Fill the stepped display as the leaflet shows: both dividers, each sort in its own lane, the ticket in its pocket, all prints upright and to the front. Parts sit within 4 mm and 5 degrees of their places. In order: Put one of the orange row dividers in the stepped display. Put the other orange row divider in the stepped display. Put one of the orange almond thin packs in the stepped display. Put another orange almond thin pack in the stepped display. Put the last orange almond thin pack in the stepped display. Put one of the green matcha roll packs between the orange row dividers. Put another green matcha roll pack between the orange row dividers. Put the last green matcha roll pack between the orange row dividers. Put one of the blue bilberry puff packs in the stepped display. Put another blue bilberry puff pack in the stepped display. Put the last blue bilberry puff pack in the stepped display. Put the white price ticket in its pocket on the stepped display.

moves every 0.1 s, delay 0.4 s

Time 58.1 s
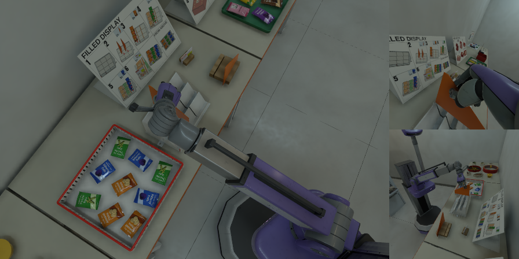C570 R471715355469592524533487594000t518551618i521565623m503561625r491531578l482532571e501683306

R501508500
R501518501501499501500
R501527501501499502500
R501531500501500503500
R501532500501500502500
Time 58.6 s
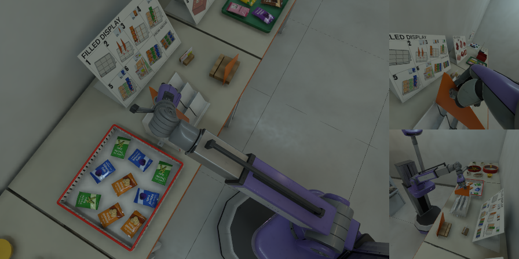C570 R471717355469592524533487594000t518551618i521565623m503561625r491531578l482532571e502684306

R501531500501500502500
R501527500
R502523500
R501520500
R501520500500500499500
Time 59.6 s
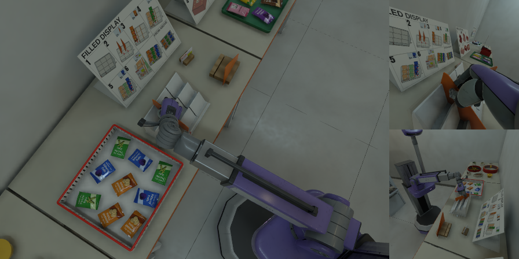C570 R470743355467591526532486593000t518551618i521565623m503561625r491531578l482532571e503707304

Rt498501498
Rt498505498m500496499
Rt499508497i500497500m500496499
Rt499510496i500496499
Rt499505498i500498500m500498499
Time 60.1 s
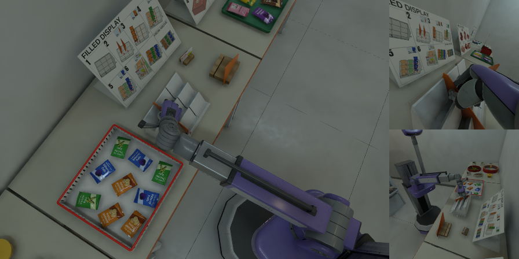C570 R470746356468591525532486594000t517547618i521563623m503559625r491531578l482532571e503709305

Rt500499500i500499500m500500499
Rt500498500i499500500
Rt500498500i500501500m500501500
R501496500
R501490500t500499500i500502500m500502500
R501482500t500494500i500505500m500505500
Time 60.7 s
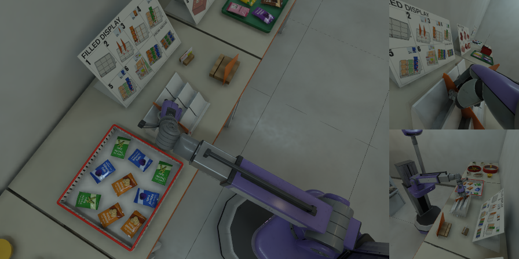C570 R470746356468591525532486594000t517547619i521564623m503560625r491531578l482532571e503709305

R501472500t499487502i501507500m501508499
R501473500t499487503i502504500m502506499
R501484500t499489503i503502500m503503499
R502495500t499494501i502498499m502500499
Rt499496500
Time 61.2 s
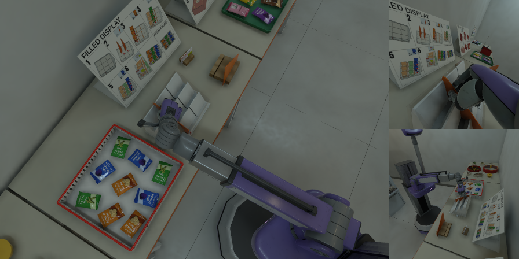C570 R470742355468591525532486594008t517542619i520568623m503564625r491531578l482532571e503704305

Ri501497499
R502497501500499500500i500498500
R508488506502494498500
R517477512505487495500
R532474523509478492500
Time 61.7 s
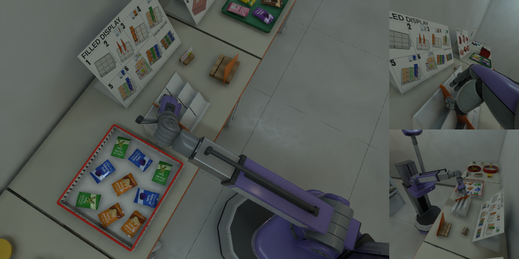C570 R470736355468591525532486594024t515529621i523568623m506567623r491531578l482532571e503701305

R545478533511472490500
R553484539512471489500
R555488540512473489500
R553492539511476490500
R552493539510478490500
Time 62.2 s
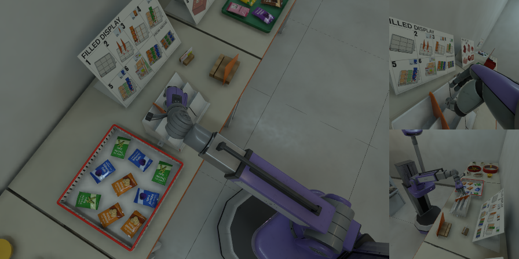C570 R481728364470592525505475597024t515528621i523567623m506567623r491531578l482532571e518696311

R550496538507480490500
R549497538504481491500
R550499539499480492500
R548501539493478493500
R545502538487476495500
